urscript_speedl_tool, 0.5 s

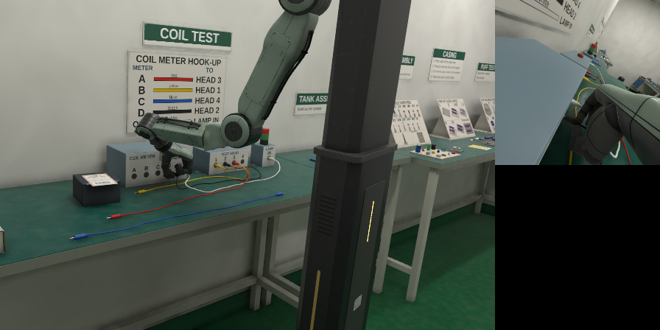R -225 483 1618, -3 98 18, 74 -10 66, 0, tips 22 43 129, 25 66 131, 8 52 89, -13 48 80. Base. Camera 510, 2 25 97, 100 -8 0

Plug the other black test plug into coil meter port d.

speedl(in_tool([0.000, 0.000, 0.000, 0.00, 0.00, 0.00]), a=5)
rq_move(254)
set_thumb([0.004, 0.032, -0.018])
set_index([0.007, -0.027, -0.019])
set_middle([0.000, -0.001, -0.011])
set_ring([0.000, 0.000, -0.011])
set_base([0.000, 0.000, 0.000])
